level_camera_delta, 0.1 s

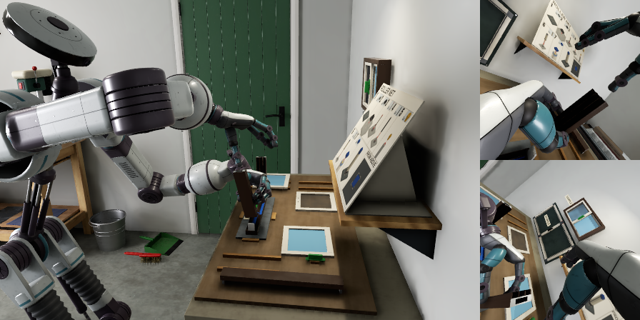R 36 318 1150, 45 86 -23, 79 -26 56, 119, tips 21 -14 152, 30 130 154, 6 130 155. L 10 489 1186, -32 30 -90, -91 15 38, 37, tips 21 -29 153, 30 -86 154, 6 -86 154. Base. Camera 653, -1 28 96, 100 4 0

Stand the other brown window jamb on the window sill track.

R504510484502504501500t500500500i500500500m500500500 L505507507495492511485t502473493i500516496m500510497 B500500500
